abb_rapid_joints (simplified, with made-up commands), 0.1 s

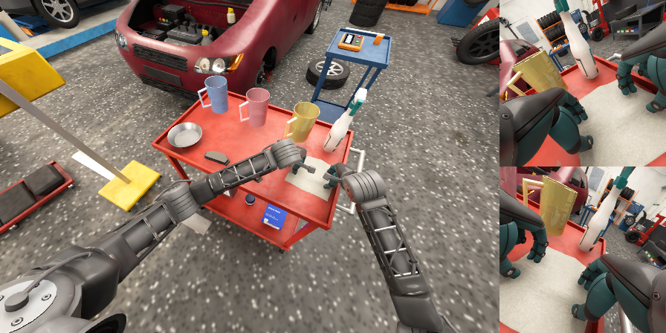R joints 43 25 -44 94 25 -76 48, 634 -104 865, 2 15 -99, 100 -3 2, 37, tips 15 21 124, 24 75 125, 7 72 124, -10 40 67. L joints 46 14 -47 87 22 -77 47, 637 22 865, 1 -15 -99, -100 3 -1, 30, tips 16 -25 123, 23 -69 125, 6 -69 124, -10 -40 63. Torso joints 294. Camera 223 31 1445, 48 24 -84, 45 -89 0
T_ROB_R: MoveAbsJ [42.9,24.7,-44.0,93.9,25.3,-76.4,47.6], v10, fine, tool0;
T_ROB_R: g_MoveTo 37.2;
T_ROB_R: Set_thumb [15.4,20.9,123.9];
T_ROB_R: Set_index [24.1,74.6,125.5];
T_ROB_R: Set_middle [6.5,71.6,124.3];
T_ROB_R: Set_ring [-10.0,40.3,66.5];
T_ROB_L: MoveAbsJ [45.8,14.2,-47.0,86.9,21.7,-76.5,47.2], v10, fine, tool0;
T_ROB_L: g_MoveTo 29.8;
T_ROB_L: Set_thumb [16.1,-24.6,123.4];
T_ROB_L: Set_index [23.0,-69.4,124.6];
T_ROB_L: Set_middle [6.3,-69.4,123.6];
T_ROB_L: Set_ring [-10.0,-40.4,63.0];
Set_torso [293.9];

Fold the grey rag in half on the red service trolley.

T_ROB_R: MoveAbsJ [42.2,24.8,-44.3,93.8,25.3,-76.2,47.7], v80, fine, tool0;
T_ROB_R: g_MoveTo 39.8;
T_ROB_R: Set_thumb [13.7,22.3,124.0];
T_ROB_R: Set_middle [5.6,79.4,127.2];
T_ROB_R: Set_ring [-9.9,40.2,66.7];
T_ROB_L: MoveAbsJ [45.0,14.5,-47.3,87.2,21.3,-75.9,47.4], v80, fine, tool0;
T_ROB_L: g_MoveTo 29.3;
T_ROB_L: Set_thumb [15.3,-25.2,123.4];
T_ROB_L: Set_index [23.0,-69.0,124.4];
T_ROB_L: Set_middle [6.3,-69.0,124.7];
T_ROB_L: Set_ring [-10.0,-40.4,60.9];
Set_torso [293.0];
